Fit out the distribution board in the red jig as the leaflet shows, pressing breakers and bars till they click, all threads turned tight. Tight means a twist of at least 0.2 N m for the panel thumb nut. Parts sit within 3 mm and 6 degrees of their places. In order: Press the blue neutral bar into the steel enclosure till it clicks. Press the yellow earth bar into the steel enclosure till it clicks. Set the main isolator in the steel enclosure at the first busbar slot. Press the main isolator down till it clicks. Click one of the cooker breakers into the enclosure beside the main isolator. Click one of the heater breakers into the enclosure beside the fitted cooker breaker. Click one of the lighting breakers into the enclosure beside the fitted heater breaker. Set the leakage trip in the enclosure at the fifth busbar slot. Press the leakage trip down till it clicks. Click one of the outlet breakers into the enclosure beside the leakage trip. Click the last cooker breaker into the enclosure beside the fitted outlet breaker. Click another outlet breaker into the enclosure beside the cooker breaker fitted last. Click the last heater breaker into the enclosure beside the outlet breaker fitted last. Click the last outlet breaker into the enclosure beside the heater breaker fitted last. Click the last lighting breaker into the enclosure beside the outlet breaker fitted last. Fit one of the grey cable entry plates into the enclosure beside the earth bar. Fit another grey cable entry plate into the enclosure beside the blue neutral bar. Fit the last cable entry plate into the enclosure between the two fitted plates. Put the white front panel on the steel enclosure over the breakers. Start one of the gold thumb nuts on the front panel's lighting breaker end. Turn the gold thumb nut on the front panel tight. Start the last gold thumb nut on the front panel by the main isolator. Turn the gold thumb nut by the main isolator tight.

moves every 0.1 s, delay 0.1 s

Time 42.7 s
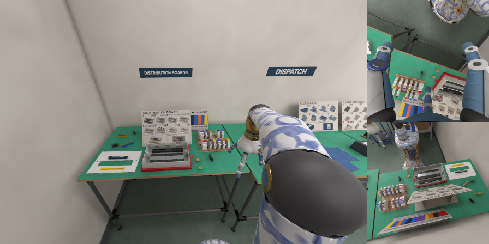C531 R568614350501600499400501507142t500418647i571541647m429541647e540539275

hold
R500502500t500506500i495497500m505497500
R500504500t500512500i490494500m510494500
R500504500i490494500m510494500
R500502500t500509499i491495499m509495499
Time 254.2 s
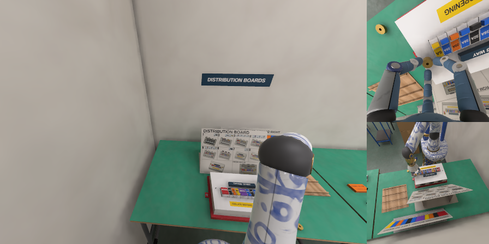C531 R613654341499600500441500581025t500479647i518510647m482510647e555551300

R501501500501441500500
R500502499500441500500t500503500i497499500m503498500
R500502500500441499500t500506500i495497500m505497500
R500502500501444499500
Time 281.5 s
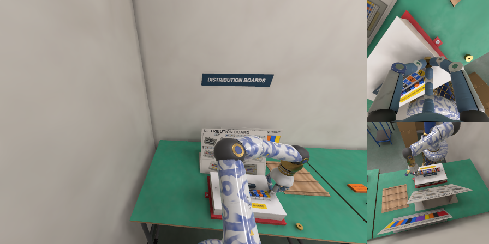C531 R614655341500600500514500401011t500488645i514503646m491510645e536573325

R499505502499536501500e497513508
R500500500500500500500
hold
hold
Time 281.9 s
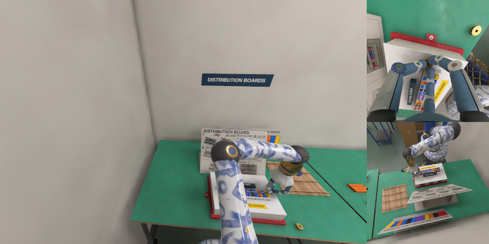C531 R614655341500600499471499404011t500489645i515500645m492512645e535577327

hold
hold
R499500501500498500500t500510495i483496491m511489492
R499500502500486500500t500508496i485498492m509491493
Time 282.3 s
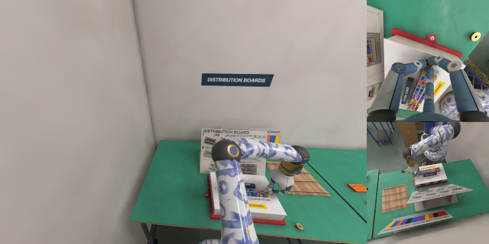C531 R614655341500600499475499403011t500488645i515500646m491511645e535577327

R498499502501473500500t500502499i491502497m503494498
R498498502501464500500t500493501i502505500m495499501e502490493
R498497502501460500500t500491502i505506501m493500502
R499499502500459499500t500491502i505507501m492501502
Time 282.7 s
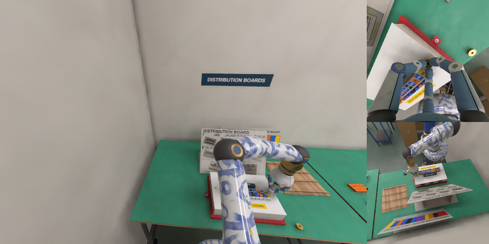C531 R613655341500600499517500402013t500486645i514505646m489509645e536573325

R500501500500459499500t500496501m495501501
R500502500501459500500t500498500i502503500m497501500e506489492
R500503500501462500500
R500506500500476500500
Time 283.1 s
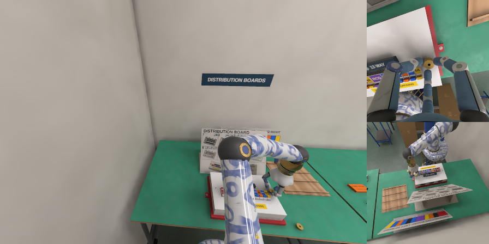C531 R613655342500600500571500430026t500479647i519511647m482510647e538568321

R500509500500491500500t500503500i497498500m503499500
R500507500t500505500i496497500m504498500
hold
Rt500505500i498499500m500500499
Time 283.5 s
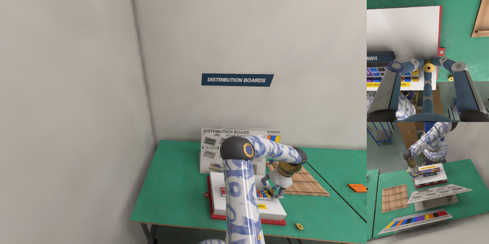C531 R613658342500600499581500441022t500482647i517510647m483510647e540568320

R500500500t500501500m502499499
Rt500506497i490495495m510494495
Rt500512493i482490490m519490490
Rm518490491
Rm517491491
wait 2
R500500500500510500500t500511495
R500500500500519500500
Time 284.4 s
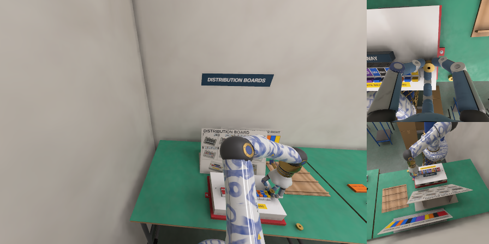C531 R613658342500600499580500441018t500485646i516509646m484509646e540568320

R501499500500522500500
R501500500500522500500
R500500501500522500500i482496492m515489492
R500500501500522501500m514487492e496509507
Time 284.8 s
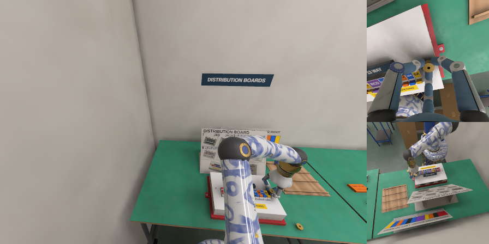C531 R613658342500600500559500419018t500485646i517505646m486511646e539570322

R500500500500522501500i479498491m514484491
R500500500500522500500t500512494i477498489m515481489
R500500500499522500500t500514492i474499487m516478486
R500500500499521500500t500515492i473500486m515476486
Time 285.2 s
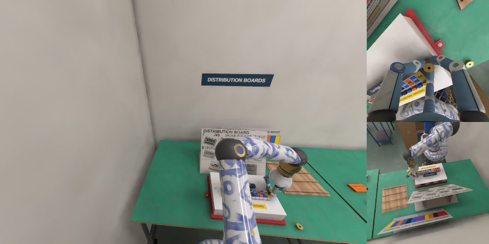C531 R613658342500600500530500404017t500486646i517502646m489515646e537573324

R500500500500496500500i472503487m512473487
R499500500501487499500i472505488m510470487
R500500500501495499500t501515492i472505487m510470486
Ri472506487
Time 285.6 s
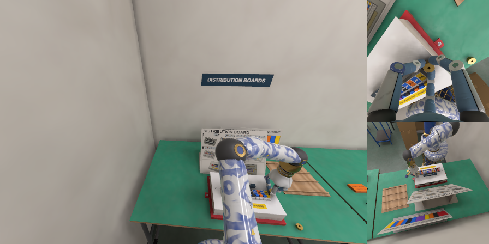C531 R613658342499600500526500404017t500486646i516502645m489515646e538573324

hold
R499500500t501511494i480500491m512480489
Rt500503498i494501498m503494498
Rt500499500i501500500m499500500
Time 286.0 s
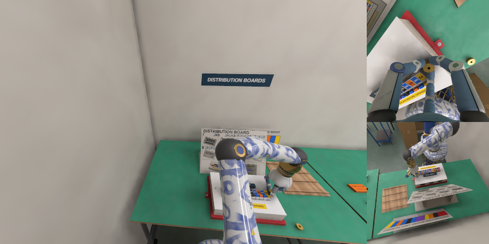C531 R614658342500600500527500404017t500486646i516502646m489515646e538573324

Rt500499500i501501500m499500500
Rt500498500i501502500m498500500
Rt500498500i501502500m497500500
Rt500498500i501502500m496500500
Ri501502500m495500501
R500497500
